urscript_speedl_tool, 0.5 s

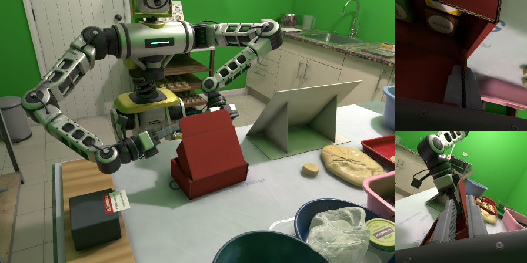R -60 403 744, 79 -17 58, 38 -62 -69, 16. L 133 485 829, 37 67 -64, 84 5 53, 2. Base. Camera 606, 2 48 88, 100 -3 0

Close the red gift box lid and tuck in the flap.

speedl(in_tool([-0.001, 0.000, 0.050, -0.01, 0.01, 0.01]), a=5) # right
rq_move(255) # right
speedl(in_tool([0.000, 0.000, 0.000, 0.00, 0.00, 0.00]), a=5) # left
rq_move(254) # left
set_base([0.000, 0.000, 0.000])
